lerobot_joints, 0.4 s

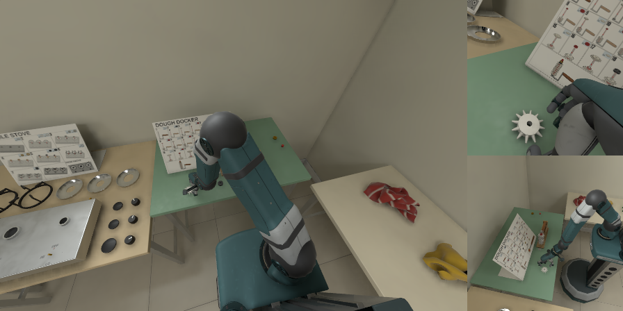R joints -35 39 127 -26 28, 451 308 27, -7 29 -95, 97 23 0, 37, tips 15 11 112, 15 82 113, 6 44 74. Torso joints 691. Base. Head -10 50. Camera 15 159 778, 63 -11 -77, -17 -98 0
{"j1.pos": -34.9, "j2.pos": 38.7, "j3.pos": 127.1, "j4.pos": -26.0, "j5.pos": 27.7, "grip.pos": 38, "thumb_x.pos": 15.0, "thumb_y.pos": 11.1, "thumb_z.pos": 112.2, "index_x.pos": 15.3, "index_y.pos": 82.4, "index_z.pos": 113.4, "middle_x.pos": 6.5, "middle_y.pos": 43.8, "middle_z.pos": 74.0, "t1.pos": 690.6, "forward.pos": 0.0, "left.pos": 0.0, "turn_left.pos": 0.0, "pan.pos": -10.0, "tilt.pos": 50.1}

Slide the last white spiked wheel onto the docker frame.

{"j1.pos": -36.7, "j2.pos": 43.4, "j3.pos": 123.0, "j4.pos": -26.5, "j5.pos": 27.8, "grip.pos": 39, "thumb_x.pos": 14.9, "thumb_y.pos": 11.4, "thumb_z.pos": 112.3, "index_x.pos": 15.3, "index_y.pos": 81.9, "index_z.pos": 113.5, "middle_x.pos": 6.5, "middle_y.pos": 43.8, "middle_z.pos": 74.2, "t1.pos": 690.6, "forward.pos": -0.1, "left.pos": 0.0, "turn_left.pos": 0.0, "pan.pos": -10.0, "tilt.pos": 50.1}
